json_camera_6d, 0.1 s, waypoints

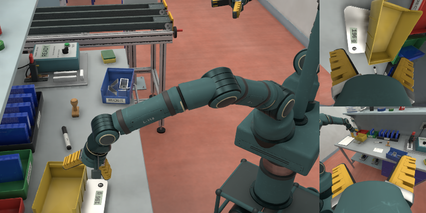R 257 -398 1574, -78 55 -29, -59 -52 61, 87. L -225 198 1171, -38 69 61, -92 -30 -25, 87. Camera 982, 2 -82 -57
{"right": {"position": [0.257, -0.398, 1.574], "rotation": [-0.185, -0.653, -0.735, -0.593, -0.522, 0.613], "gripper": 0.087}, "left": {"position": [-0.225, 0.198, 1.171], "rotation": [-0.012, 0.661, -0.750, -0.923, -0.295, -0.245], "gripper": 0.087}}

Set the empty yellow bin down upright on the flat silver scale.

{"right": {"position": [0.257, -0.398, 1.574], "rotation": [-0.185, -0.652, -0.735, -0.592, -0.523, 0.613], "gripper": 0.087}, "left": {"position": [-0.214, 0.165, 1.146], "rotation": [-0.009, 0.663, -0.749, -0.921, -0.296, -0.251], "gripper": 0.087}}
